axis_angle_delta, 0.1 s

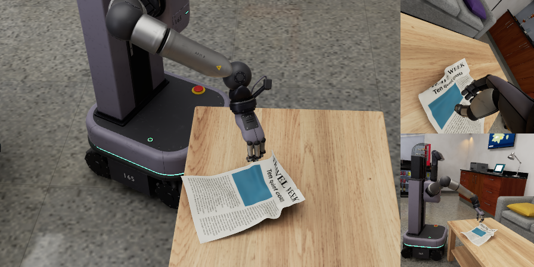R 534 -307 545, -9 8 -99, 78 -61 -12, 20, tips 13 23 104, 18 56 105, 4 55 105, -10 56 102. Camera 1108 -1379 1699, -42 61 -67, 85 53 -5

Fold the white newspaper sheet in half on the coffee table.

position: 1.2 1.2 -0.9; rotation: 0.19 0.18 -0.97 11.9; gripper: 1.8; thumb: 0.0 0.1 0.0; index: 0.0 -0.1 0.0; middle: 0.0 -0.1 0.0; ring: 0.0 0.0 0.0
